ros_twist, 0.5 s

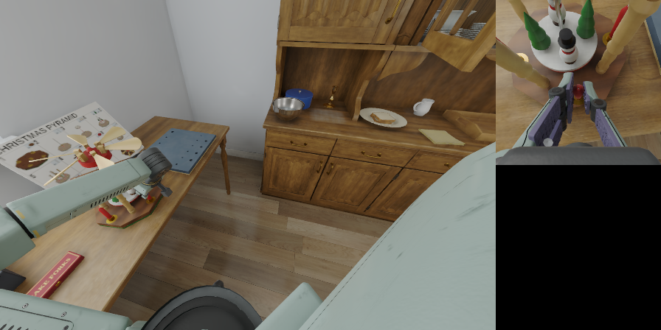R 777 54 88, 51 33 -80, 54 -84 0, 13. Base. Head -35 43. Camera 224 -47 596, 60 -42 -68, -57 -82 0

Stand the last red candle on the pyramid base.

twist: {linear: {x: 0.000, y: 0.000, z: -0.007}, angular: {x: 0.00, y: 0.00, z: 0.00}}
gripper: {position: 0.008}
cmd_vel: {linear: {x: 0.000, y: 0.000}, angular: {z: 0.000}}
head: {pan: 0.00, tilt: 0.00}
